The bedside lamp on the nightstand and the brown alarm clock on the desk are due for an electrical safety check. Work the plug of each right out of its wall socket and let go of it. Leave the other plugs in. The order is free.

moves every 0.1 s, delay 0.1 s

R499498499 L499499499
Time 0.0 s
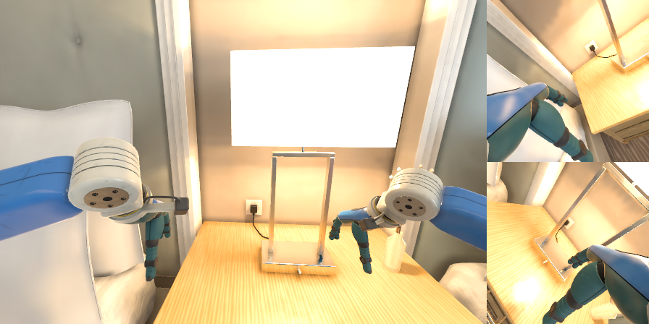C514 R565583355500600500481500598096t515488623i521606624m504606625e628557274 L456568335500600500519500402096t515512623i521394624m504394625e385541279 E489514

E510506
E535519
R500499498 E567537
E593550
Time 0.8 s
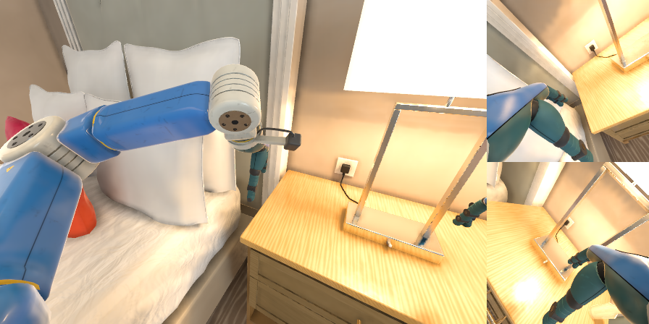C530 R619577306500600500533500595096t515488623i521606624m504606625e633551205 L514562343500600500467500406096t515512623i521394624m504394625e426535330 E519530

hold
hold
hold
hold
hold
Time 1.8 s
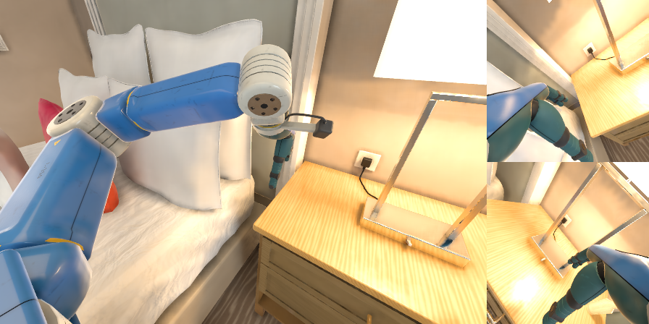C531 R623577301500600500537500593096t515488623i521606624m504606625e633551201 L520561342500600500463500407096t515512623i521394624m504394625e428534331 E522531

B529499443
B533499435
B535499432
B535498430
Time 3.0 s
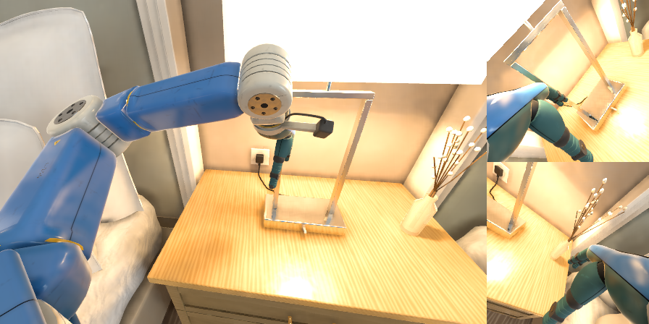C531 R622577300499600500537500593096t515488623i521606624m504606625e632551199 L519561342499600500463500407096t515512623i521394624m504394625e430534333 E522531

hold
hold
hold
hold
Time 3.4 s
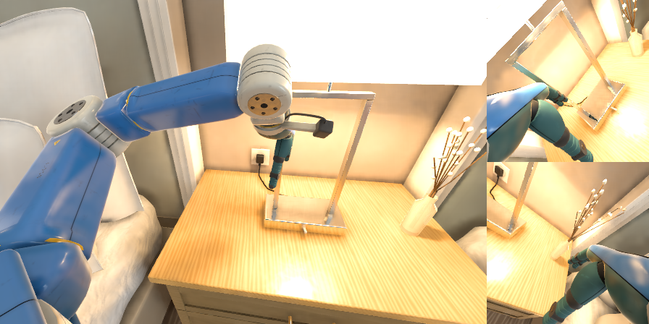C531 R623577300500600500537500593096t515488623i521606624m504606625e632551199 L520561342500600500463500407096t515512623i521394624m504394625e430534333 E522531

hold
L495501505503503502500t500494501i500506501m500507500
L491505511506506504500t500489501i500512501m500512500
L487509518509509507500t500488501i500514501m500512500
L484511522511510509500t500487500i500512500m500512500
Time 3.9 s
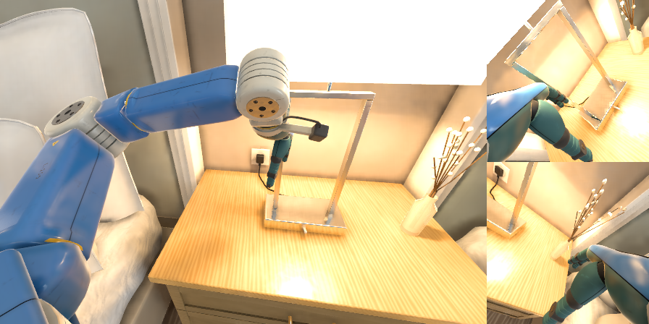C531 R623577300500600500537500593096t515488623i521606624m504606625e632551199 L517563347494600507456504410082t515502624i521406626m504404625e427535333 E522531

L482512524512512510500t500488500i500511500m500512500
L481512524512512510500t500488500i500511500m500512500
L482512524512513510500t500495500i500502500m500501500
L482513524512513510500t501482498i500510499m500505499
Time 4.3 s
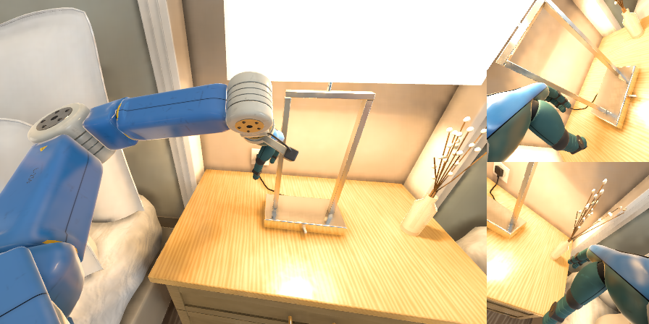C531 R623577300500600500537500593096t515488623i521606624m504606625e632551199 L510568357483595525441511420057t515489624i521418626m504417625e420538330 E522531

L482513525513513510500t500497500i500503500m500502500
L481513525513512510500t501483498i500513498m500509499
L481513525513512510500t499505500i500498500m500502500
L482513525512512510500t499505500
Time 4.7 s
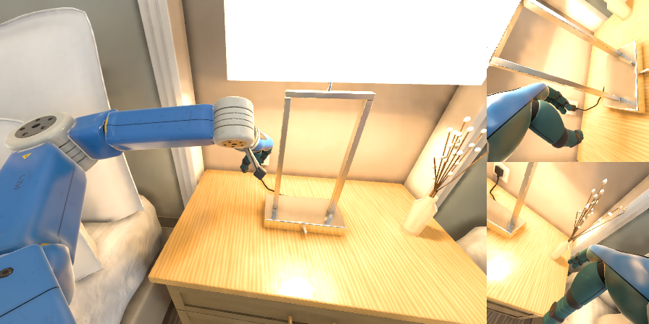C531 R623577300500600500537500593096t515488623i521606624m504606625e632551199 L502574368476586545426514434037t516477623i521427625m504422625e412541327 E522531

L486514526512513509500t499509501
L490514528512514509500
L496513530511515508500e491504495
L501513531510516507500e496505498
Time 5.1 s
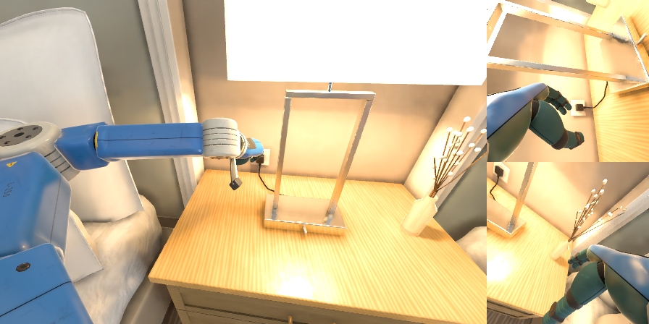C531 R623577300500600500537500593096t515488623i521606624m504606625e632551199 L499579381476574563413513452050t515486624i521421625m504420625e407544324 E522531

L506512532509517505500
L509513533509518505500
L510512534509518505500
L511512535509518505500
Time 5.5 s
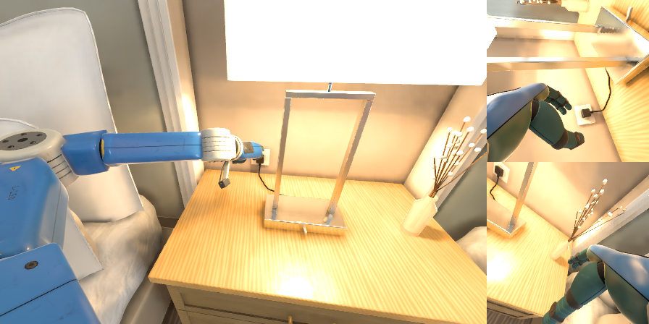C531 R623577300500600500537500593096t515488623i521606624m504606625e632551199 L502585395488564576403509476050t515486624i521421625m504420625e407547325 E522531

L511512535508517505500
L511512534508517504500
L510511532508517504500
L509510528507515504500
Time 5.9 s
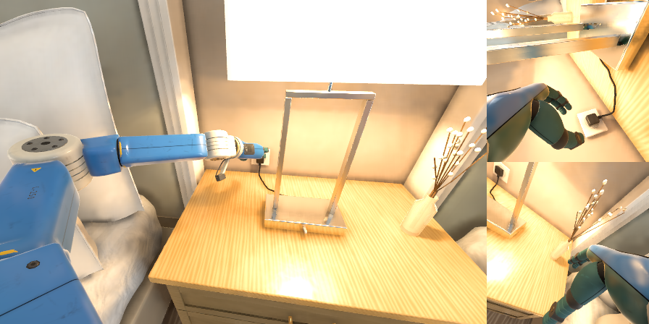C531 R623577300500600500537500593096t515488623i521606624m504606625e632551199 L507589408501556583400505498050t515486624i521421625m504420625e412549328 E522531

L507507521506511503500
L504504515504508502500
L501501507502504501500
L500498502
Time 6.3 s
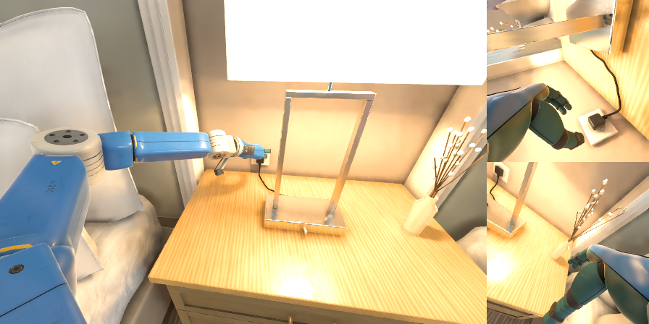C531 R623577300500600500537500593096t515488623i521606624m504606625e632551199 L510592416511550586401500513050t515486624i521421625m504420625e418545330 E522531

L499499499
hold
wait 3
L499497498
hold
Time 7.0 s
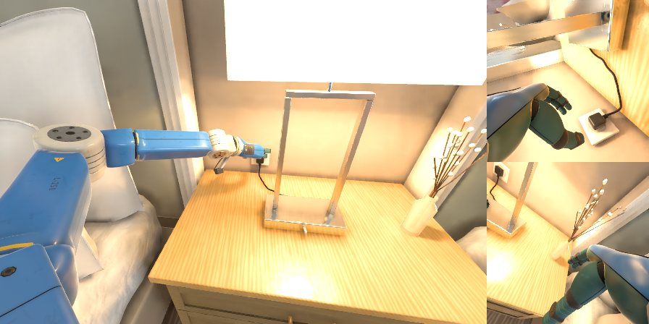C531 R623577300500600500537500593096t515488623i521606624m504606625e632551199 L510592416511550586401500513050t515486624i521421625m504420625e418545330 E522531

hold
hold
L503506506
L507515514
L512526523
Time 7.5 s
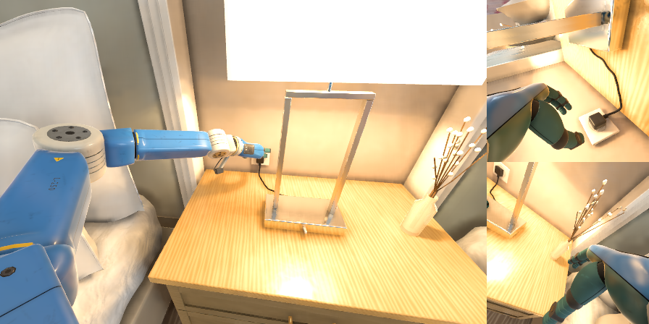C531 R623577300500600500537500593096t515488623i521606624m504606625e632551199 L511594418511550586401500513050t515486624i521421625m504420625e421546332 E522531

L515531528
L514528526
L511521522501500500500
L506513517
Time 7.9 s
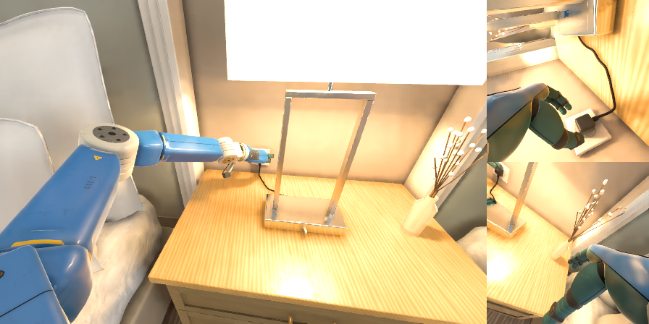C532 R623577300500600500537500593096t515488623i521606624m504606625e632551199 L516606428511550586401500513050t515486624i521421625m504420625e437546337 E522531

L503508514
L501506512
L501506510
L500503506
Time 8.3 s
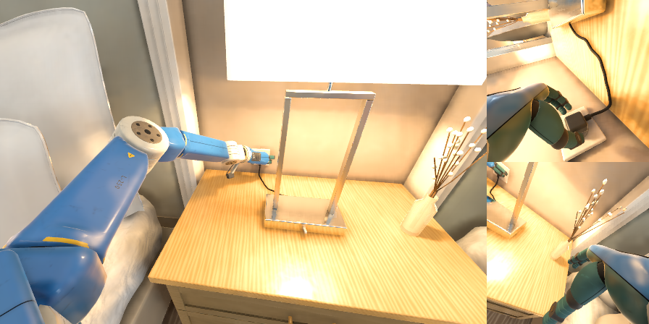C531 R623577300500600500537500593096t515488623i521606624m504606625e632551199 L518610435511550586401500513050t515486624i521421625m504420625e447546338 E522531

L499500502
hold
Lm500500501
hold
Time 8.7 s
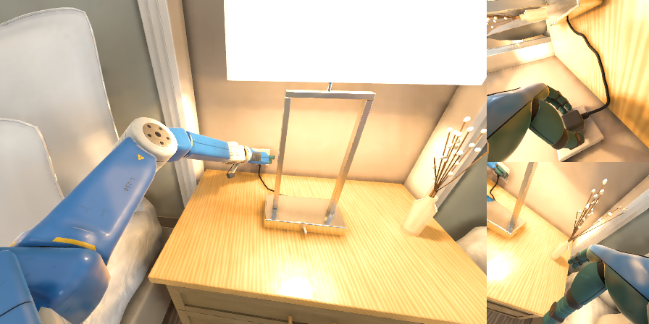C531 R623577300500600500537500593096t515488623i521606624m504606625e632551199 L518610436511550586401500513050t515486624i521421625m504421625e448546338 E522531

Lt500493500i500505500m500504500
Lt500494500m500505500
Li500505500
Lt500496500i500505500m500505500
Lt500496500i500504500m500505500
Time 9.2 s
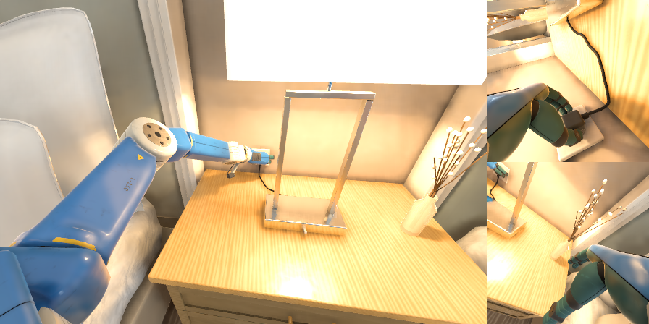C531 R623577300500600500537500593096t515488623i521606624m504606625e632551199 L518611436511550586401500513038t515480625i521428625m505426625e448546338 E522531

Lt500496500i500504500m500505500
Lt500501500i500504500m500505500
Li500504500m500505500
Lt500498499i500501500m499500500
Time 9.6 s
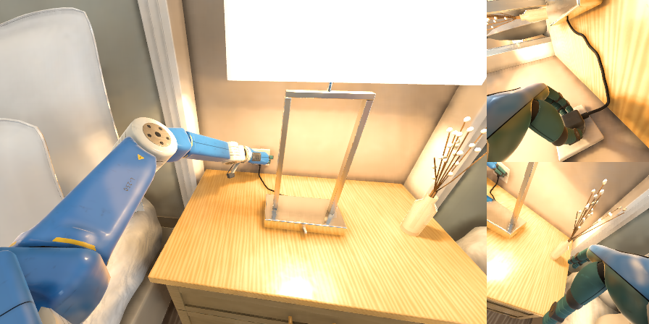C531 R623577300500600500537500593096t515488623i521606624m504606625e632551199 L518611436511550586401500513035t515480625i521431625m505431625e448546338 E522531

Lt502481496i500508498m500503499
Lt503466489i499517494m500508497
Lt505458483i499525491m500513495
L500499497t504461484
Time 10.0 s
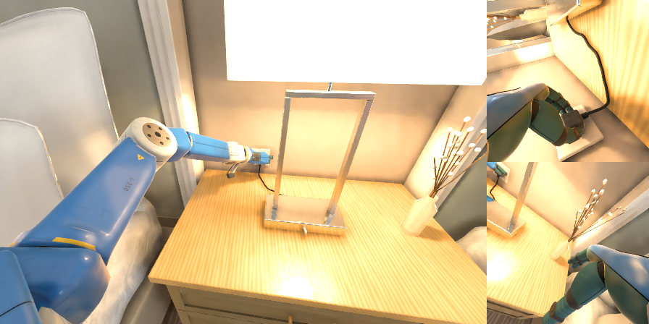C531 R623577300500600500537500593096t515488623i521606624m504606625e632551199 L518611436511550586401500513030t515476624i521431625m504431625e448546338 E522531

L499499492t504467488i500522493m500512496
L498499486t504468488i500521493
L498499480t505464486i499524491m501513495
L496499473499501500500t506460483i499526490m501514495
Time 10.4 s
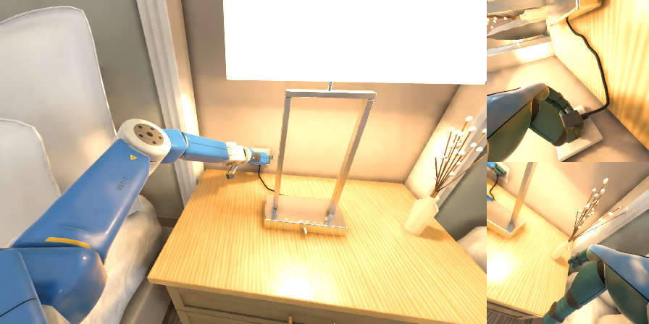C532 R622577300500600499537501593096t515488623i521606624m504606625e632551198 L517611432511550586401500513030t514476624i521431625m504431625e442548337 E522531

L492499469497501498500
L492501475496502496500t505463485i500524492m500512496
L492504485494502495500t504470490i498519494m500510497
L488502495493502495500t504471490i498518494e514464500
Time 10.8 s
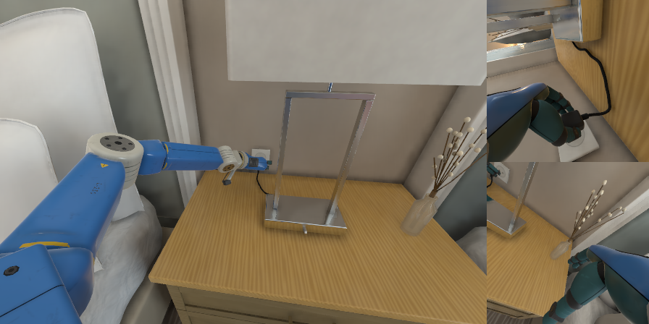C531 R623577300500600500537500593096t515488623i521606624m504606625e633551199 L515612424515553583401506515030t514476624i522432625m504430625e432550336 E522531

L485500499493501495500t505469489i498519494e516468500
L483502498491501493500t505463486i499523492m500512496
L480505497488502490500t506460483i500526490m500514495
L476507497486503489500i500526490
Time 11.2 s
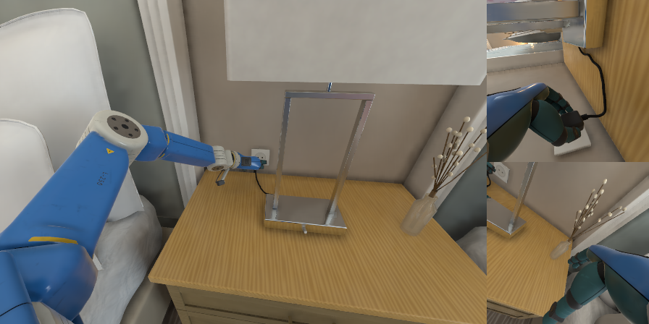C531 R623577300500600500537500593096t515488623i521606624m504606625e632551199 L508613424525562575403520515030t514476624i522432625m504431625e435541336 E522531

L476508496485504489500e497506500
L479509496486504490500e494514501
L481511497487503491500e495519502
L484513497488503492500e497522502
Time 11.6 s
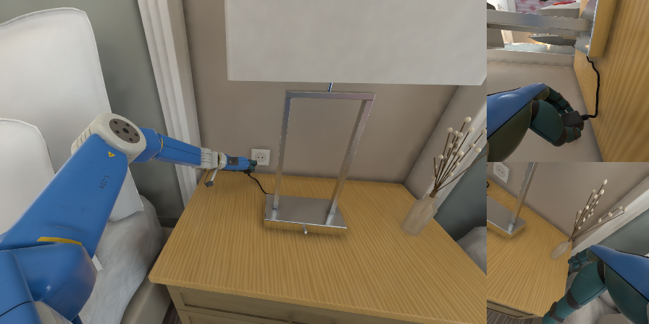C531 R623577300500600500537500593096t515488623i521606624m504606625e632551199 L500617422537570561408536515030t514476624i521432625m504431624e433545336 E522531

L485514497489503492500e498523501
L487512497491502493500e497522501
L489509497492502494500e499520501
L492506498494502496500
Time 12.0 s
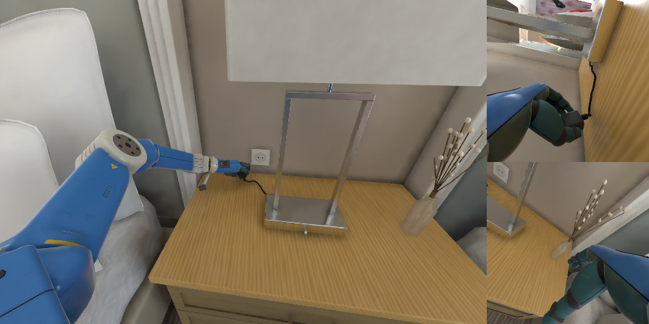C531 R623577300500600500537500593096t515488623i521606624m504606625e632551199 L496621421545572552412546512030t515476624i521431625m503431624e431552336 E522531

L497503498
Lt504460483m501512496
hold
hold
Lt501476493i500515496m500507498
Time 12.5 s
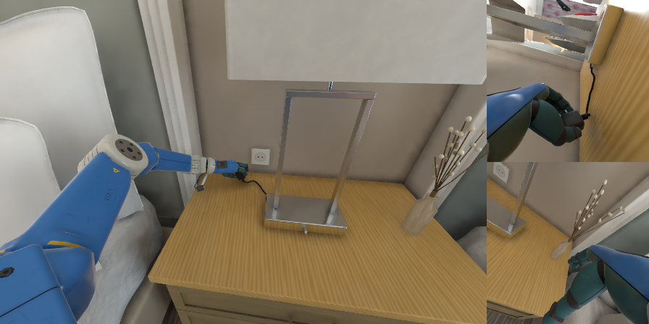C531 R623576300500600500537500593096t515488623i521606624m504606625e632551199 L495622421546573551413547512030t515476624i521431625m504431624e431554336 E522531

Lt500498500i500501500m500501500
Lt500502500i500498500m500498500
Lt500503500i500496500m500496500
Lt500508499i500491499m500490500
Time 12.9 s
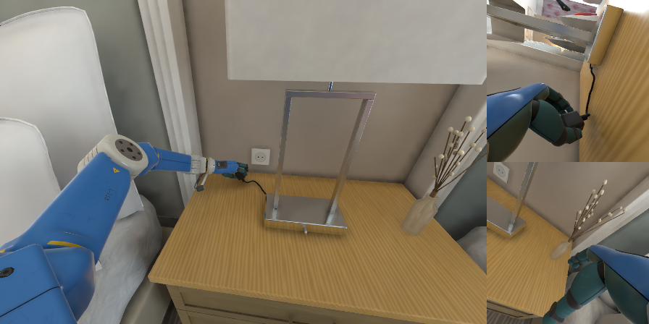C531 R623576300500600500537500593096t515488623i521606624m504606625e632551199 L495622421546573550413547512036t515480625i521429626m504429624e431554336 E522531

Lt500510499i500488499m500487500
Lm500493501
Li500498501m500499501
R498499499501498499500 L498495498t501499501
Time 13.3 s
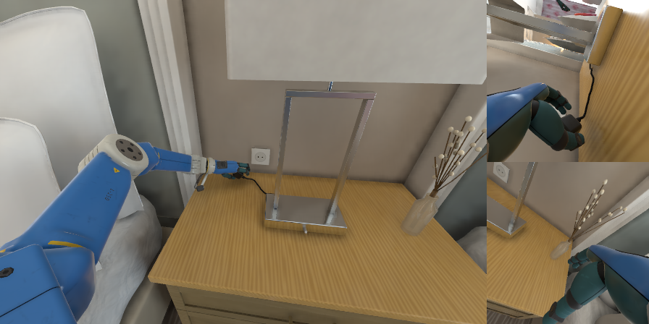C531 R623576300500600500537500593096t515488623i521606624m504606625e632551199 L495622421546573550413547512056t515489624i521418625m504419625e431554336 E522531

R495499501502495496500 L495488495t500497500
R492499504503492493500 L493481492t500496501
R488500506504488491500 L493477488501500501500
R486500507505485489500 L495476481503500502500
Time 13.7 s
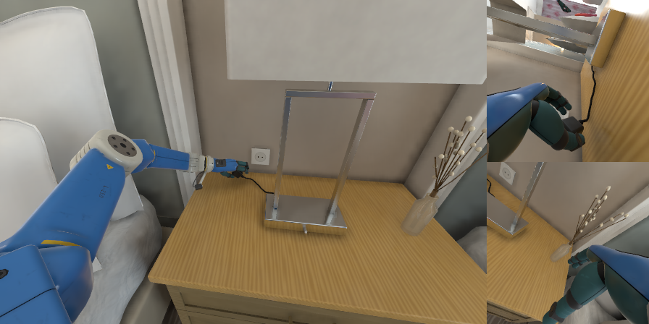C531 R621577302506600503529495596096t515488623i521606624m504606625e632552199 L493617419546573550412547512052t515487624i521420626m504421625e426548334 E522531

R486501507505484488500 L498474471507501504500t500499500
R485500507505484488500 L501472461510503506500
R485501507505484488500 L503472455512504508500
R486501507505484488500 L505473453513504508500
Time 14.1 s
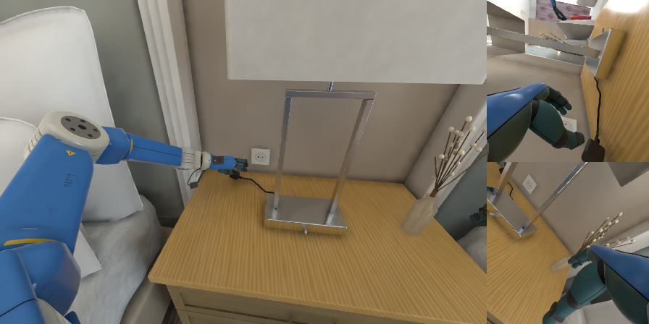C531 R616577306521597512506486599096t515488623i521606624m504606625e633554199 L493607407542570557410539518050t515486625i521420626m504421625e413536326 E522531

R487501507505484489500 L506473453513503508500
R487501507505485489500 L506473452512503508500
R486501507506485488500 L505473452512504508500
R486501507506484488500 L505473453512504508500
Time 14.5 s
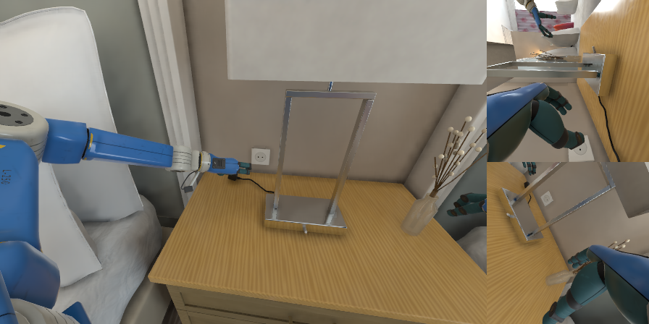C531 R611578309532591525481480596096t515488623i521606624m504606625e633556200 L495596388537563568407524528050t515485625i521420626m504421625e400530314 E522531

R486502507505484488500 L505474453513503508500
R487502507505484489500 L505475456512503508500
R487501508505484489500 L504478460510503507500
R488502507505485489500 L504481468509503505500
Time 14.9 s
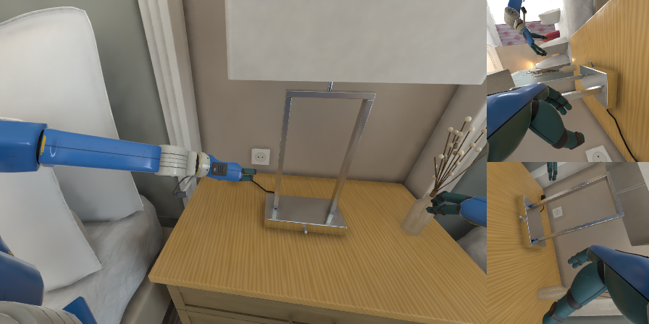C531 R605579314540582542454479586096t515488623i521606624m504606625e633559200 L497585369533554578407506535050t515485625i521420626m504421625e392528305 E522531

R488502507505485488500 L503487476506502504500
R487502507505484488500 L502491485504501503500
R487501508505484488500 L501496492
R488501508506484488500
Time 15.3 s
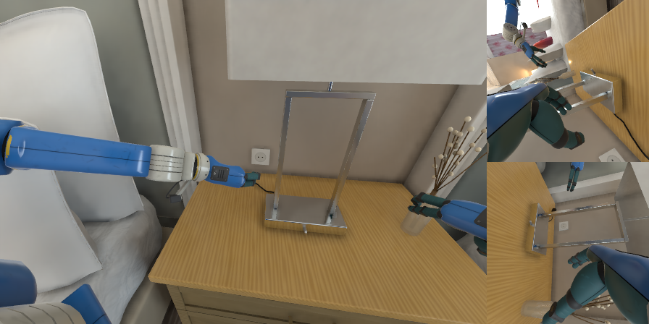C531 R601579317542573554436482574096t515488623i521606624m504606625e633560201 L498581362532550581407500537050t515485625i521420626m504421625e390527301 E522531

R488501508506484488500
R488502507505484489500
R488501507505484489500
R489501507505485489500
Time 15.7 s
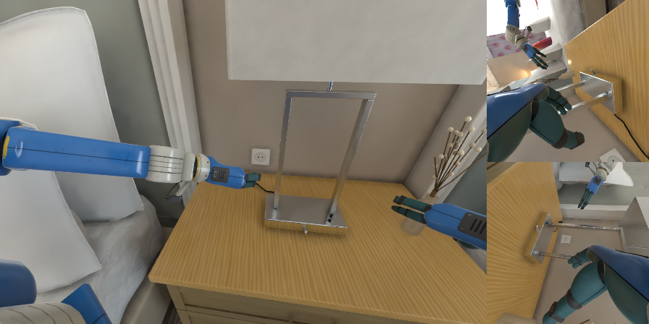C531 R595580322539560570417490554096t515488623i521606624m504606625e633561203 L498581362532550581407500537050t515485625i521420626m504421625e390527301 E522531

R490501506505486489500
R491501505504488491500
R493500504503491494500
R495500502502495496500
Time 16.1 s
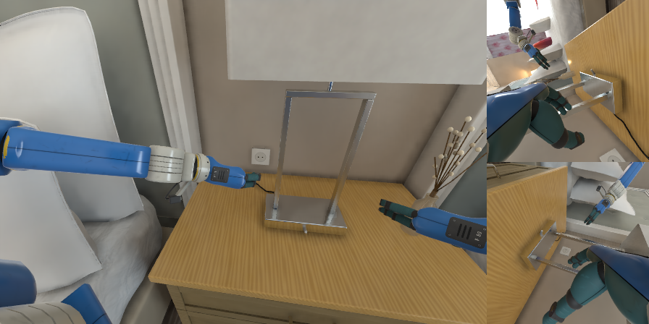C531 R592581324534551579408498540096t515488623i521606624m504606625e634560205 L498581362532550581407500537050t515485625i521420626m504421625e390527301 E522531

R498499500501498498500
R499499499
hold
hold
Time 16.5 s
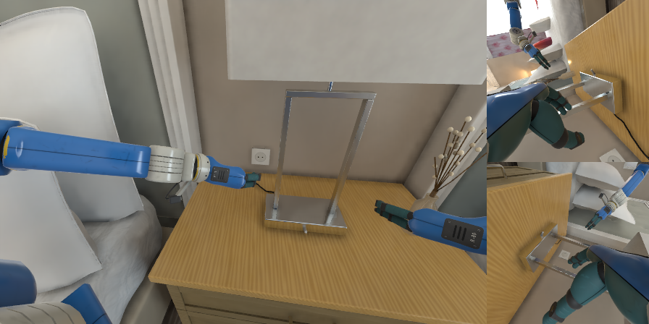C531 R591581325532550581407500537096t515488623i521606624m504606625e634560205 L498581362532550581407500537050t515485625i521420626m504421625e390527301 E522531

hold
hold
R500498498
hold
hold
R499498499
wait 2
B500499498
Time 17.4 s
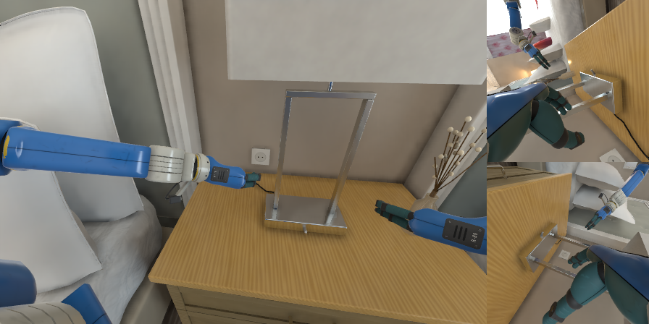C531 R591581325532550580407500537096t515488623i521606624m504606625e634560205 L498581362532550581407500537050t515485625i521420626m504421625e390527301 E522531

B499498494
L500498499 B498495487
B496492479
B495489472
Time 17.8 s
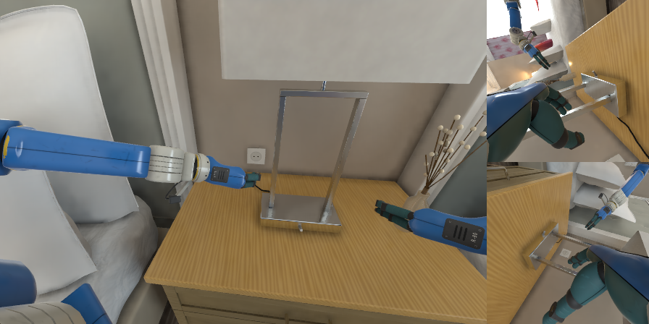C532 R591580325533550580407500537096t515488623i521606624m504606625e635560204 L498581362532550580407500537050t515485625i521420626m504421625e391527301 E522531

B493487465
B492484458
B491482451
B490480445
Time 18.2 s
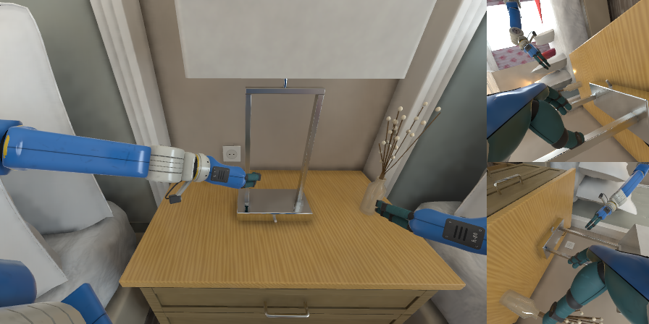C532 R591581325532550580407500537096t515488623i521606624m504606625e634560208 L498581362532550580407500537050t515485625i521420626m504421625e388527300 E522531

B489478440
B487476435
B486475431
B486473426
